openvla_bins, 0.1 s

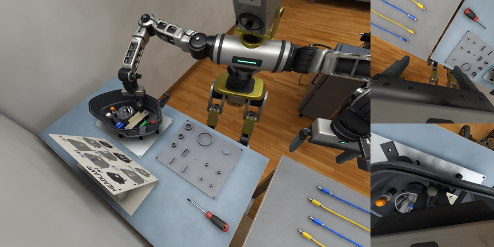R -268 -115 997, 7 56 83, 100 1 -9, 24. L 370 84 485, 7 57 82, -94 -23 23, 110. Base. Camera 836, -7 -57 -82

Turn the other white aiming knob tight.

128 128 128 127 128 129 78 128 128 128 128 128 128 255 128 128 128
